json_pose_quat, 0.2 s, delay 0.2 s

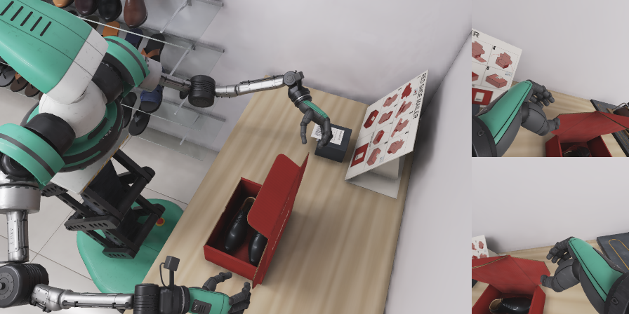R 655 -226 1056, 20 80 -57, 98 -19 8, 35, tips 15 22 125, 21 72 125, 4 72 125, -12 73 121, -27 75 109. L 689 277 1048, 15 -89 -42, -99 -17 1, 35, tips 15 -22 124, 21 -72 126, 4 -72 126, -12 -73 122, -27 -75 109. Base. Camera 774 -507 1952, -25 55 -80, 91 42 1
{"right": {"position": [0.655, -0.226, 1.056], "rotation": [0.266, -0.670, -0.580, -0.379], "gripper": 0.035, "thumb": [0.015, 0.022, 0.125], "index": [0.021, 0.072, 0.125], "middle": [0.004, 0.072, 0.125], "ring": [-0.012, 0.073, 0.121], "little": [-0.027, 0.075, 0.109]}, "left": {"position": [0.689, 0.277, 1.048], "rotation": [0.349, 0.645, -0.543, 0.409], "gripper": 0.035, "thumb": [0.015, -0.022, 0.124], "index": [0.021, -0.072, 0.126], "middle": [0.004, -0.072, 0.126], "ring": [-0.012, -0.073, 0.122], "little": [-0.027, -0.075, 0.109]}, "base": [0.000, 0.000, 0.000]}

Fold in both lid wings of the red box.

{"right": {"position": [0.672, -0.225, 1.044], "rotation": [0.328, -0.671, -0.518, -0.416], "ring": [-0.012, 0.074, 0.121], "little": [-0.028, 0.075, 0.109]}, "left": {"position": [0.689, 0.278, 1.049], "thumb": [0.015, -0.022, 0.125], "middle": [0.004, -0.073, 0.126], "little": [-0.028, -0.074, 0.109]}}
